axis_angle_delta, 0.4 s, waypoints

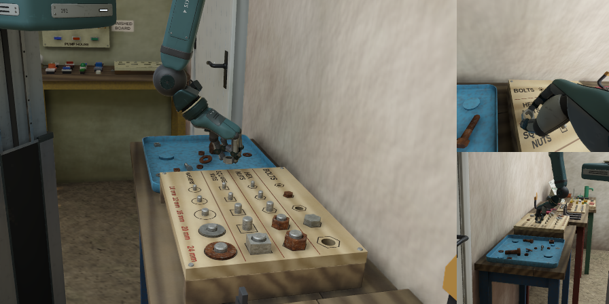R 458 167 115, 4 35 -93, 99 -11 0, 11, tips 16 28 125, 15 62 126, 7 45 63. Base. Camera 817 -826 486, -32 89 -32, 93 36 5

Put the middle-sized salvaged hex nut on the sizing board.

position: 6.8 -7.4 1.1; rotation: -0.04 -0.01 -1.00 10.4; gripper: 0.0; thumb: 0.1 0.8 -0.2; index: 0.1 -0.8 -0.2; middle: 0.0 0.0 0.1
base: 0.0 0.0 0.0
